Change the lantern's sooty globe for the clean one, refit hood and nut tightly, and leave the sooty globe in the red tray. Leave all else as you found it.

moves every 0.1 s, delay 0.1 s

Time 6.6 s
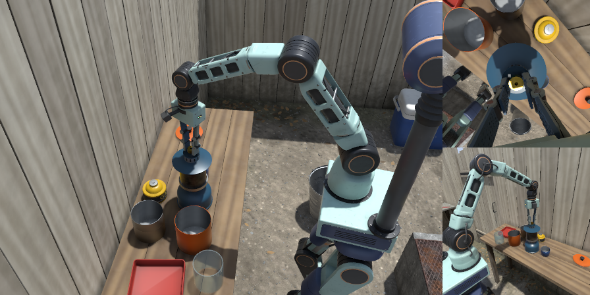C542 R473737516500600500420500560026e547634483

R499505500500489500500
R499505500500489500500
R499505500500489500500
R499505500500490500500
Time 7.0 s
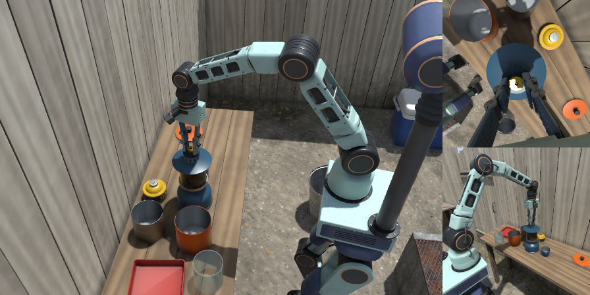C542 R473737516500600499411500545026e547634484

R499505500500493500500
hold
hold
R499504500500478500500
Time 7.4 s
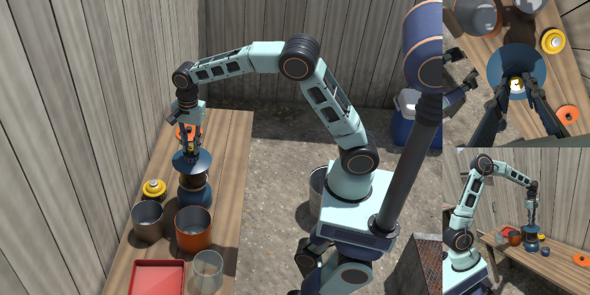C542 R473737516500600499407500536026e548634484

R499504500500456500500
R499503500500448500500
R499503500500448500500
R499502500500447500500
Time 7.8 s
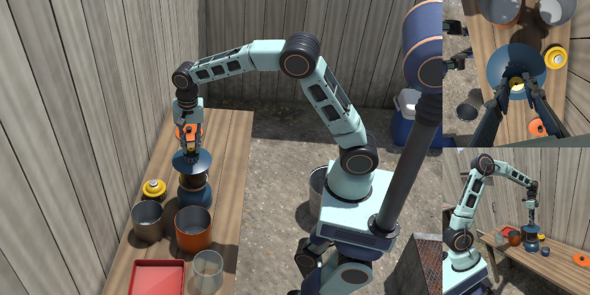C542 R473737516500600499401500486026e549634487

R499501500500447501500
R499501500500446501500
R499500500500447500500
R499500500500447500500
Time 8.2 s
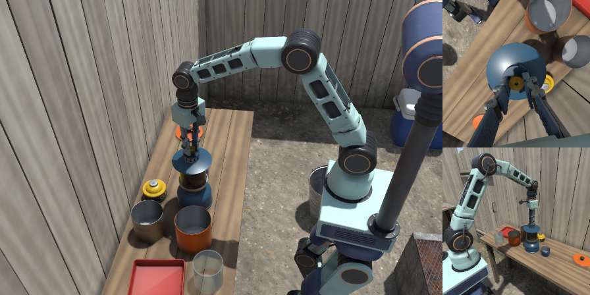C542 R473737516500600500440500420026e550633491

R499500500500447501500
R499500500500447501500
R498499500500448500500
R498500500500448500500
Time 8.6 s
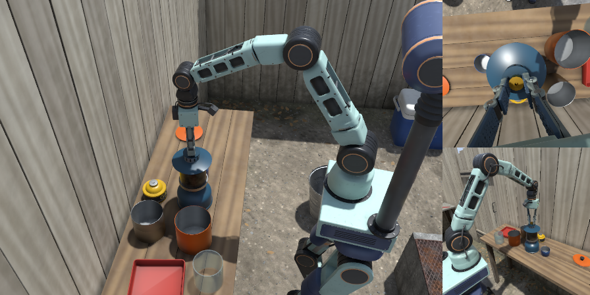C542 R473737516501600500515500401026e551633496

R499500500500447501500
R499500500500448501500
R499499499500448500500
R499500499500448500500
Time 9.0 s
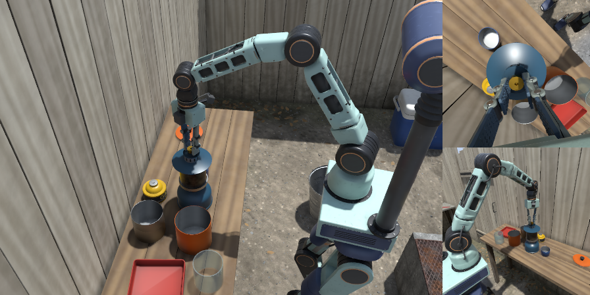C542 R473737516501600500581500441026e553634500

R499500500500448501500
R499500500500448501500
R499500499500448500500
R499500499500448500500
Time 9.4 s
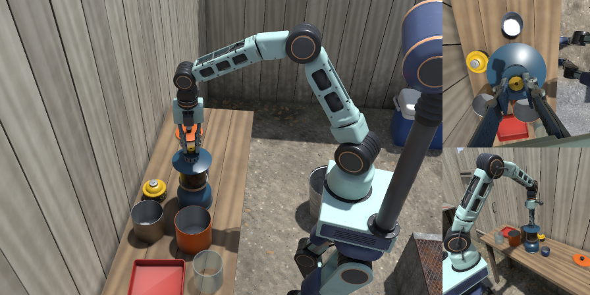C542 R473737516500600500599500515026e554635505

R500500500500447500500
R500500500500447500500
R500500500500451500500
R500500500500470500500
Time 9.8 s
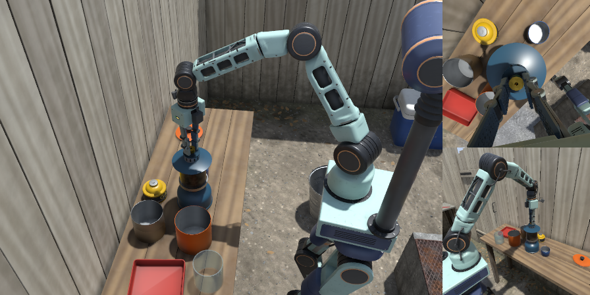C542 R473737516500600500559500580026e555636510

R500500500500490500510
R500500500500498500500
hold
R500500500
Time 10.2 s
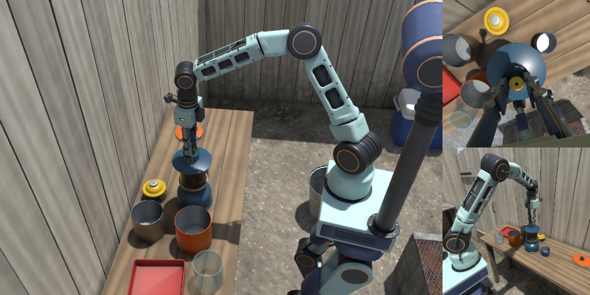C542 R473737516500600500535500594036e555637512

hold
hold
R500500500500523500500
R500500500500545500500
R500500499500552500500
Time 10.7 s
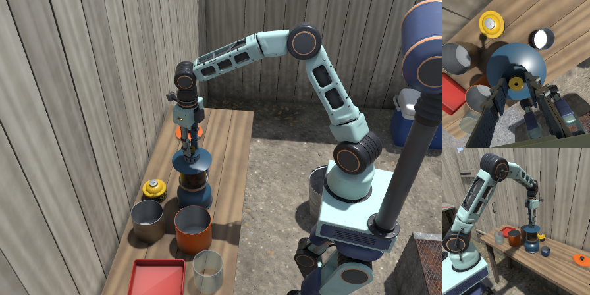C542 R473737516500600500556500583036e555637511

R500500500500553500500
R500500500500554500500
R500500500500553500500
R500500500500553500500
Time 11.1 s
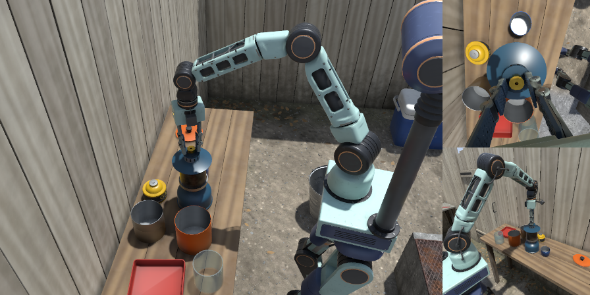C542 R473737516500600500598500517036e554635505

R500499500500553500500
R500500500500553500500
R500500500500553500500
R500500500500553500500
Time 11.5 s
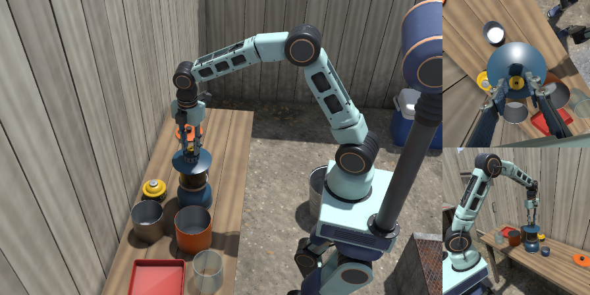C542 R473737516500600500581500441036e553634500

R500500500500554500500
R500500500500554500500
R500500500500553500500
R500500500500552500500
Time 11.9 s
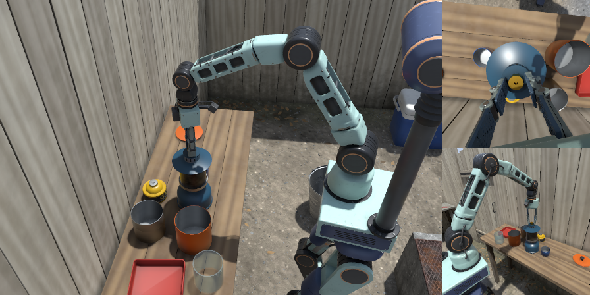C542 R473737516500600500513500401036e551633496

R500500500500553500500
R500500500500553500500
R500500500500554500500
R500500500500553500500
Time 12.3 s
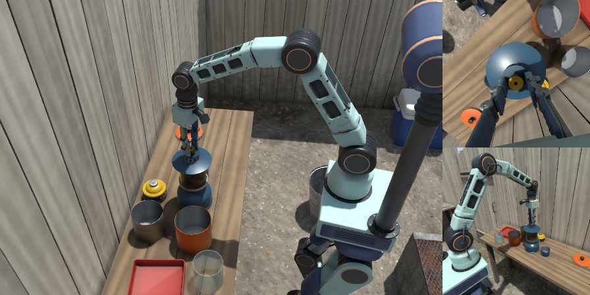C542 R473737516500600500438500421036e550633491

R500500500499554500500
R500500500500553500500
R500500500500553500500
R500500499500553500500
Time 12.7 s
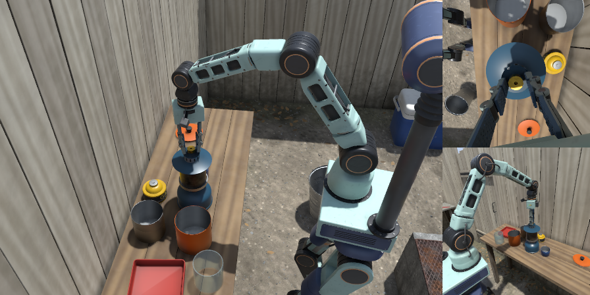C542 R473737516500600500400500491036e549633487

R500500500500553500500
R500500500500553500500
R500501500500549500500
R500501500500531500500
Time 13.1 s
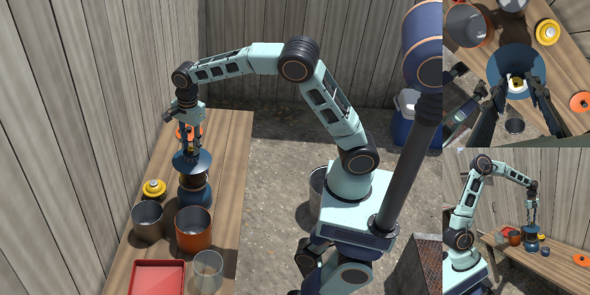C542 R473737516500600500424500565036e547634482

R500500500
hold
R500500500500500500485
R500500500
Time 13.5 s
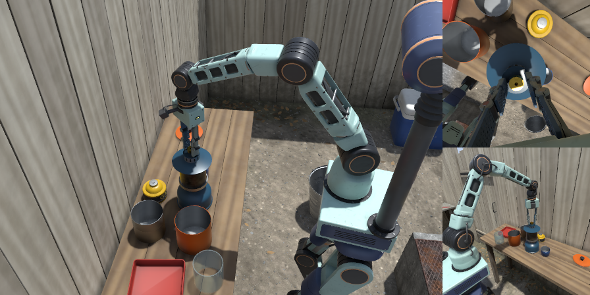C542 R473737516500600500437500578036e547634481

hold
hold
hold
hold
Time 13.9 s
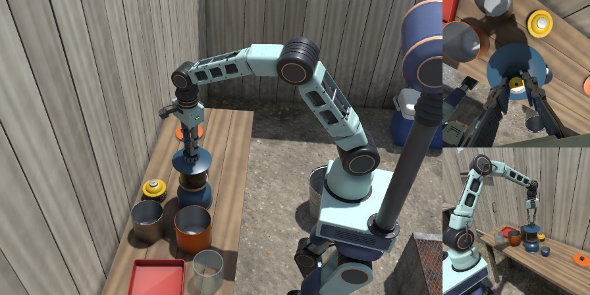C542 R473737516500600500437500578026e547634481

R500500500500499500494
hold
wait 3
R500500500500478500500
R500500500500456500500
